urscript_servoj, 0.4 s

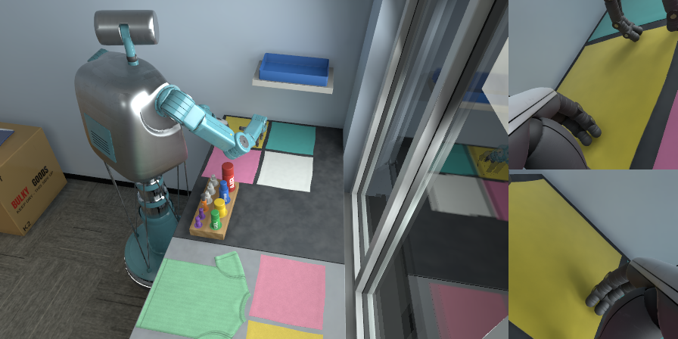R joints 39 25 -43 67 45 -45 -8, 567 -188 20, 0 0 -100, 86 50 0, 45, tips 15 17 125, 21 77 125, 4 77 126. L joints 27 -1 -54 80 -13 -72 57, 461 -19 19, 0 0 -100, -100 0 0, 45, tips 15 -17 125, 21 -76 125, 4 -77 125. Torso joints 358. Base. Camera -591 -1135 1193, 56 47 -68, 66 -75 2
servoj([0.6853, 0.4318, -0.7524, 1.1662, 0.7875, -0.7933, -0.1474]) # right
rq_move(135) # right
set_thumb([0.015, 0.017, 0.125]) # right
set_index([0.021, 0.077, 0.125]) # right
set_middle([0.004, 0.077, 0.126]) # right
servoj([0.4743, -0.0119, -0.9398, 1.3914, -0.2310, -1.2521, 0.9988]) # left
rq_move(136) # left
set_thumb([0.015, -0.017, 0.125]) # left
set_index([0.021, -0.076, 0.125]) # left
set_middle([0.004, -0.077, 0.125]) # left
set_torso([0.358])
set_base([0.000, 0.000, 0.0000])

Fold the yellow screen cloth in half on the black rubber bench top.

servoj([0.6835, 0.4236, -0.7543, 1.1430, 0.7920, -0.7761, -0.1611]) # right
rq_move(134) # right
set_thumb([0.015, 0.016, 0.125]) # right
set_index([0.021, 0.077, 0.126]) # right
set_middle([0.004, 0.076, 0.125]) # right
servoj([0.4724, -0.0147, -0.9409, 1.3696, -0.2362, -1.2322, 1.0057]) # left
rq_move(135) # left
set_thumb([0.015, -0.017, 0.124]) # left
